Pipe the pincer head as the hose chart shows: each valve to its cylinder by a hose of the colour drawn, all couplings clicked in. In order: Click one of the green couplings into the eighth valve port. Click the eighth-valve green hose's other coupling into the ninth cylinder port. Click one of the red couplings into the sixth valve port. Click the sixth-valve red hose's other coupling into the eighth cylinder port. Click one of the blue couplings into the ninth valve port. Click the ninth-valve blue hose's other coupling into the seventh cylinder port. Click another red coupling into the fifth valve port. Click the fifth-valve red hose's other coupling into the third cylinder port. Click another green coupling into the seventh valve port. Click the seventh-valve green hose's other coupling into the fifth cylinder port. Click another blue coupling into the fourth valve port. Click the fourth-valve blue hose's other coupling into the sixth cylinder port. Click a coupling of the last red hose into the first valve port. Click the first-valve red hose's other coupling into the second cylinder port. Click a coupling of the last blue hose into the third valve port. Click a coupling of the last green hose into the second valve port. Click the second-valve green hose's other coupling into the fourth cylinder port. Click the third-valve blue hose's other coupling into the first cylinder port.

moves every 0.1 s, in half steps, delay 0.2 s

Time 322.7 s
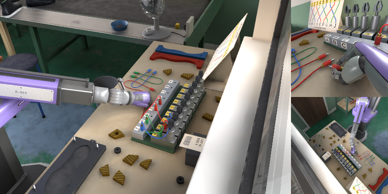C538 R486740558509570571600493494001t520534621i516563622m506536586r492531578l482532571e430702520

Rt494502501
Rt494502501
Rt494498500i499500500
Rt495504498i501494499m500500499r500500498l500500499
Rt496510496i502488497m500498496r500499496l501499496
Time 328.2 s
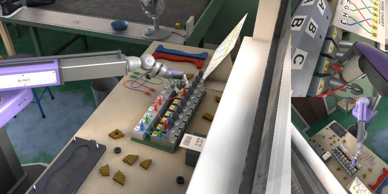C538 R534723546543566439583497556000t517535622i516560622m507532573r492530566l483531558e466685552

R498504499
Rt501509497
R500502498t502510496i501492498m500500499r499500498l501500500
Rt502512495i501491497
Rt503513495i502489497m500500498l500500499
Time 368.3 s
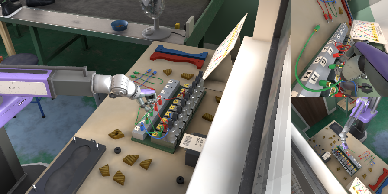C538 R494721511538590480547500588000t514543621i516562622m507533572r492529566l483531558e439673497

R499522496i502488497
R499524494t502505499i501492499m500500501r499501499l500500502
R499526494t503505499m500500504r499501502l500500504
R501528494m500500505r499501503l500500505
Rm500500506r500501503l500500505
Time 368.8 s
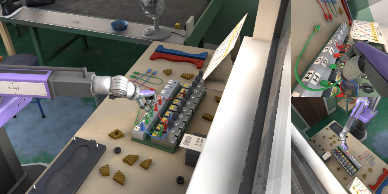C538 R493721511538590480547499588000t513545620i515564622m506534572r492529566l483531558e439674497

Rr500500502l501501504
hold
hold
R503508497
R504502499m500501503r499500500l501500502
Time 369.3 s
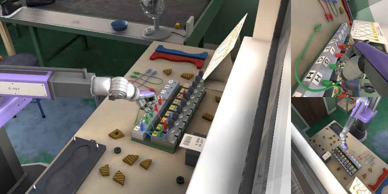C538 R493722511538590480547499588000t513543621i516563622m506534574r492530570l483531563e439675497

R502500500t502501499i501495499r499500502l500500502
R502500500t501493500i500501500m500500508r500501503l500500502
R500498498t501487500i499505500m500501507r500502504l500500502
R500492498t501487501i499506501m500502506r500501503l500500502
R496468499i499506500m500502506r500501503l500500502
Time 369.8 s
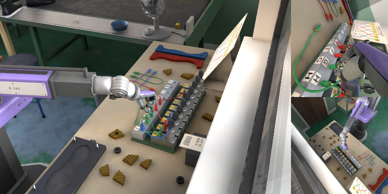C538 R494722511537591480547500588000t515537622i516563622m506534581r492531574l483531565e440674497

R494442501t500496500i500502500r500500503l500501506
R492418502
R493406504
R493388506
R494376508
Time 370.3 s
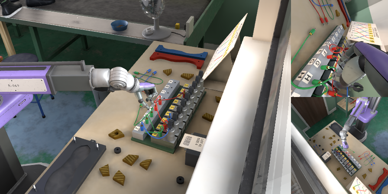C538 R493705512537590480547500588009t515528622i515567623m506536586r492531579l482532570e439661498

R494368510502500500500
R496368511504504501500
R504370516515514505500
R508376519527526508500
R513398520535534510500
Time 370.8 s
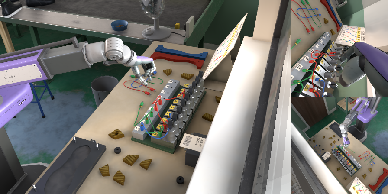C538 R492672515534592483553496585009t515528622i515567623m506536586r492531579l482532570e439635499

R513426520538540512500
R513456520540542513500
R508478519540540513500
R504496516540540513500
R497506515540540511500
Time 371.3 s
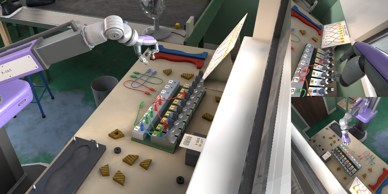C538 R495659521522597503577481561009t515528622i515567623m506536586r492531579l482532570e441623500

R489512515540542511500
R481514515540540511500
R475518514540540511500
R468524514540540513500
R462536515540542513500
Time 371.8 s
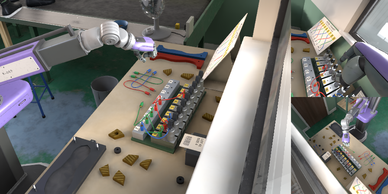C538 R492662526517594530594476522009t515528622i515567623m506536586r492531579l482532570e434630502

R459548516538540514500
R456570514538540512500
R456592514538540512500
R460610513536536512500
R466620512529530512500
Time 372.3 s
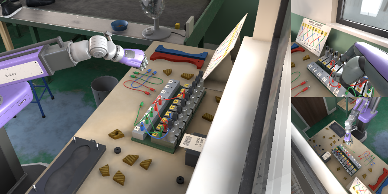C538 R482680531523580555597488477009t515528622i515567623m506536587r492531579l482532570e419647506

R474628510525526509500
R481628508518522506500
R487618505512514506500l500501500
R491610504507508503500
R495594503
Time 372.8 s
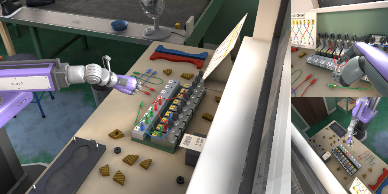C538 R477711534529571564591500459009t515528622i515567623m506536587r492531579l482532570e411674510

R497580503
R498564500
R498550500
R498528500
R498510500
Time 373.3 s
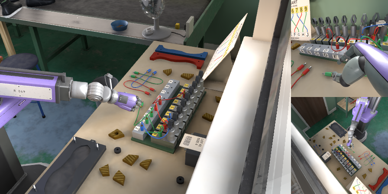C538 R477729535530570564591500458009t515528622i515567623m506536587r492531579l482532570e411690511

hold
hold
R508512519497498495500
R519528539493496489500
R523534544495496489500
R516530535t500502500i500502500
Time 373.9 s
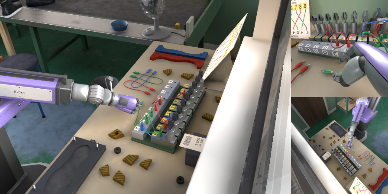C538 R478731537531571563591497459009t515528622i515567623m506536587r492531579l482532570e412694514

R509526521t500503500i500498500
R503522514i500499500
R501520504i500498500
R500520500t500502500
Rt499506498i501495499m500500498r500499497l500500499
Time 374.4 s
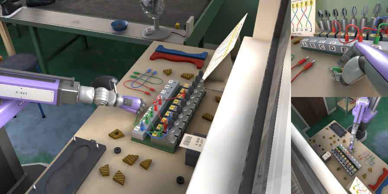C538 R481739544533570563591493460006t516531622i515566623m506536586r492531579l482532570e415701519

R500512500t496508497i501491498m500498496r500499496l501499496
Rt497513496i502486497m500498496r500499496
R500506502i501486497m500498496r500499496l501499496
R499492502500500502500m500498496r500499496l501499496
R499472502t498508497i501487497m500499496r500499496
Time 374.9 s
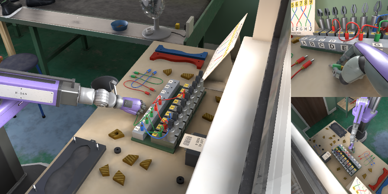C538 R482740544533571563591492460000t519539619i517564622m506534583r492530575l483532566e415702518

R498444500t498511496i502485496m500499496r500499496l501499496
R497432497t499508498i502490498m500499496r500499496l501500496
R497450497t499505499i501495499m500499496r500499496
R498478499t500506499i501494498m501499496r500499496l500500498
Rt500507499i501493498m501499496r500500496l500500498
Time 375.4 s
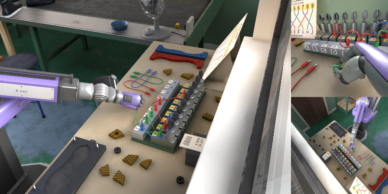C538 R481730544533571562591493460000t516542619i517555621m506532577r492529570l484531560e414692519

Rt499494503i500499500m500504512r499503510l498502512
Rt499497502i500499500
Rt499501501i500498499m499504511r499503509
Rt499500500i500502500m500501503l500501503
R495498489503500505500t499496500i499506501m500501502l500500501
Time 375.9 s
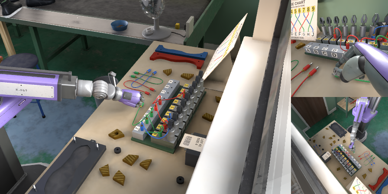C538 R481729544533571563591493460000t516539622i517554620m507535584r491531577l482532569e414692519

R491500478507498511500t499493500i498509502
R488500466505498511500t499490500i498511502
R485500460t500492500
R482500459
R483502463
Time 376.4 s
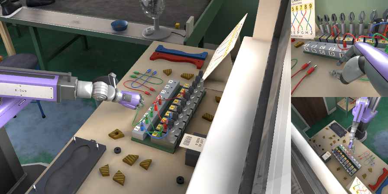C538 R480729540528571565592500461004t515532622i515564622m506536587r491532579l482532570e414691513

R490500476
R495500489
hold
hold
hold
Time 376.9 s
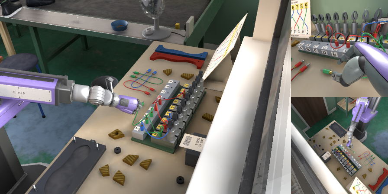C538 R477729534528571565592500461008t515528622i515567623m506537587r491532579l482532570e412691509

R510512524498500492500
R519526547495500487500
R520534551495500489500
R515532538t500502500i500502500
R509526522t500503500i500498500
R505522513i500498500
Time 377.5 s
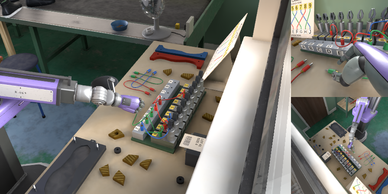C538 R481736542532571563592493461008t515529622i515567623m506537587r491532579l482532570e414698517

R499520506
R498520500t500502500i501500500
Rt499506498i501494499m500499498r500499498l501500499
R502510500t496509497i501490498m500498496r500499496l502499496
Rt496513495i501485496m500498496
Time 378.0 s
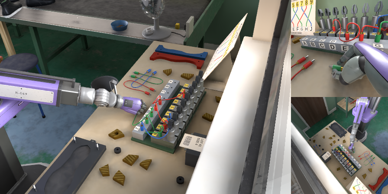C538 R482740544533570563592493461002t520534621i516565623m506537587r491532579l482532570e415702518

Rt497511496m500498496r500499496l502499496
Rt498509497m500498496r500499496l501499496
Ri502487497m500498496r500499496l501499496
Rm500499496r500499496l501499496
Rm500499496r500499496l501500497
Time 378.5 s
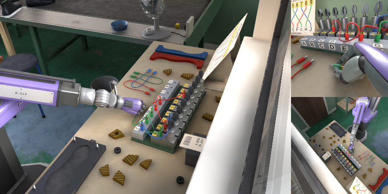C538 R482740544533570563592492461000t519539619i516563622m507533580r491530573l484530563e415702518

Ri502486496m500499496r500499496l501500497
Rt498509497i502485496m500499496r500499496
R499504502500498502500i501485496m500499496r500499496l500500498
R499500502
R499496502m500500497r500500496l500501499
R498486500
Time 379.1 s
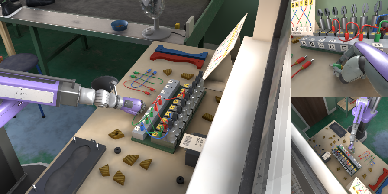C538 R482740544533570563592492461000t519540620i516564622m507532574r492528568l484530558e415702518

R498470500
R498450499t498506498i501491498m500501498r500500497
R498434499t499503499i501495499
R498438499t499503499m500501500r500501498l500500502
R498466499t500504499m500500502
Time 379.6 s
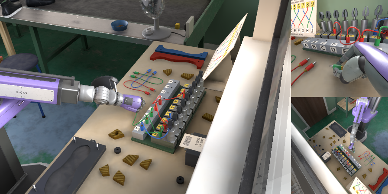C538 R482733544532571563592493461000t516538621i516562622m507532570r492528565l483531557e415694518

Rt500506498i501493499m500500501
R500498498t500505498i500496499m500500501
Rt500506498i500495499m500500501l501500502
Rt501507498i501494499r500500499
R498480499496498499500m500500501
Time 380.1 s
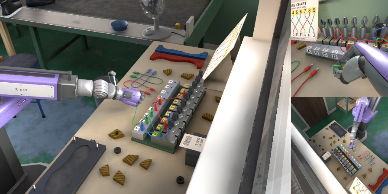C538 R482727544532571563592493461000t515537621i516562622m507533571r492529565l483531557e415691518

R496444501485492497500
R496420501472484494500
R496422501461476493500
R500438500455474490500
R504452499453472490500
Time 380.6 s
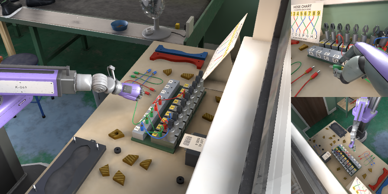C538 R481716544529578555594486470000t516537621i516561622m507533572r492529566l483531558e415679519

R508458498453472490500
R512464497453472490500m500500501r499500499
R516468496453472490500
R519474494453472490500
R524476490453472490500
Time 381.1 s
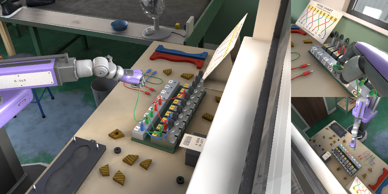C538 R483706543526593526596472502000t516537621i516561622m507533573r492529566l483531558e419667522

R530480487453474490500t501509497i500493498m500500499
R535484482453474490500t502511496i501491498m500500498r500500498
R540488478453472490500t502512496i502489498r500500497l501500500
R547492475452472489500t502513495i502487497m500500498
R553494473452474489500t502514494i502486496l500500499
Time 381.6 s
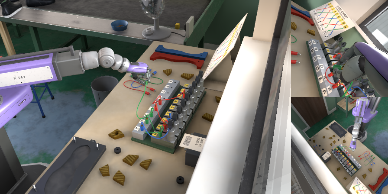C538 R491701539532595493589473537000t516538621i516562622m507533572r492529566l483531558e428662525

R559494472453474490500t502516493
R567494468453474490500i502486496m500500499
R572502467453472490500t501515494
R577518468453474490500
R572538473461478493500
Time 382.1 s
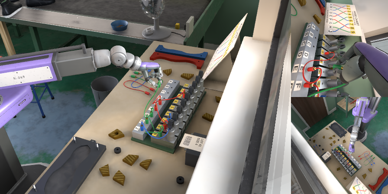C538 R507700531544582464575488565000t517538621i516561622m507533571r492529564l483531556e442662524

R557558479478488495500
R537568483
R520566489
R511556493500500498500
R503544497t501512495i502488497
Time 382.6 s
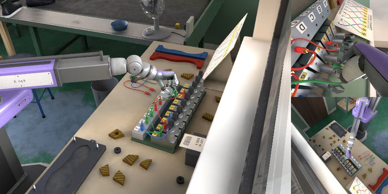C538 R522712525553571453566501575000t516538621i516561622m507533570r492529564l483531556e454674522

R501528498t501508497i501493498
Rt501506498i501494499m500500501l501500501
R498502499r500501500l501500502
Rt500506498m500500502
Rm500500502l501500503
